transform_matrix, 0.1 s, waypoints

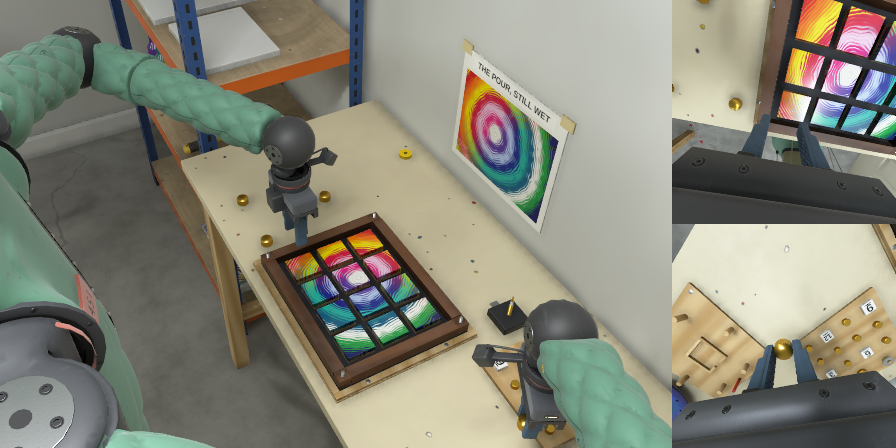R 652 -284 112, -1 0 -100, 55 83 0, 24. L 554 241 111, 0 0 -100, -6 -100 0, 38. Base. Camera 144 -589 1029, 37 61 -70, 85 -52 -1
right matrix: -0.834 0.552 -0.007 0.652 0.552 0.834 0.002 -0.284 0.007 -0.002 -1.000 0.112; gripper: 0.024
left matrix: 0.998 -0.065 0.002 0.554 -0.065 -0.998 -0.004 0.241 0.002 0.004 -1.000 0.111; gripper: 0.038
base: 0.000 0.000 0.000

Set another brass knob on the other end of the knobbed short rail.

right matrix: -0.830 0.558 -0.004 0.652 0.558 0.830 0.005 -0.283 0.006 0.001 -1.000 0.112; gripper: 0.000
left matrix: 0.998 -0.065 0.002 0.553 -0.065 -0.998 -0.001 0.307 0.002 0.001 -1.000 0.110
base: 0.000 0.000 0.001
